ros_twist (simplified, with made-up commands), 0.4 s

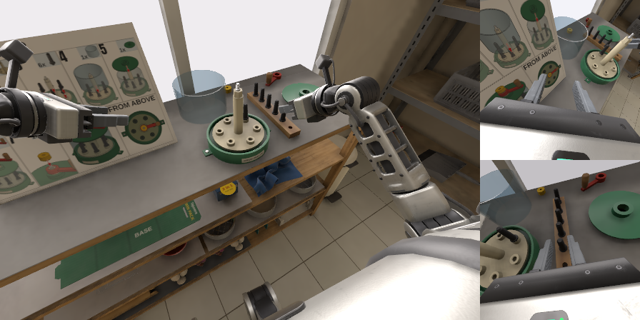R 516 -349 72, 79 13 -60, 16 -99 0, 29. L 532 83 156, 52 -63 -57, -77 -64 0, 52. Base. Head -23 49. Camera 112 -30 415, 60 -25 -76, -39 -92 0

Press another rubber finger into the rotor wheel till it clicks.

right_twist: {linear: {x: 0.028, y: 0.004, z: -0.052}, angular: {x: 0.00, y: 0.00, z: 0.00}}
right_gripper: {position: 0.029}
left_twist: {linear: {x: 0.000, y: 0.000, z: 0.000}, angular: {x: 0.00, y: 0.00, z: 0.00}}
left_gripper: {position: 0.052}
cmd_vel: {linear: {x: 0.000, y: 0.000}, angular: {z: 0.000}}
head: {pan: 0.00, tilt: 0.00}
